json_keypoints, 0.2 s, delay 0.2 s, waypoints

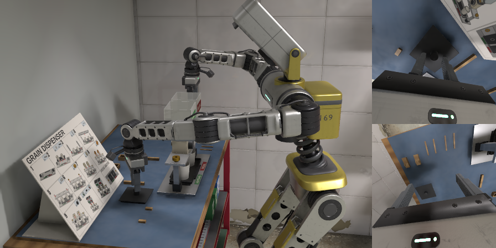R 344 -440 978, 0 0 -100, 26 97 0, 104. L 587 60 841, 0 0 -100, 26 -97 0, 40. Base. Camera 482 1583 1628, -5 -94 -35, -100 6 -3
{"right": {"points": [343.7, -440.1, 1098.1, 327.9, -500.0, 978.1, 359.8, -379.9, 978.2]}, "left": {"points": [586.4, 60.5, 960.8, 594.7, 31.3, 840.9, 579.4, 89.3, 840.8]}, "base": [0.0, 0.0, 0.000]}

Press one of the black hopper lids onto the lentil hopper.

{"right": {"points": [343.5, -439.6, 1098.2, 327.9, -499.9, 978.3, 360.0, -379.9, 978.2]}, "left": {"points": [586.1, 60.2, 938.4, 594.4, 31.1, 818.5, 579.1, 89.0, 818.3]}}
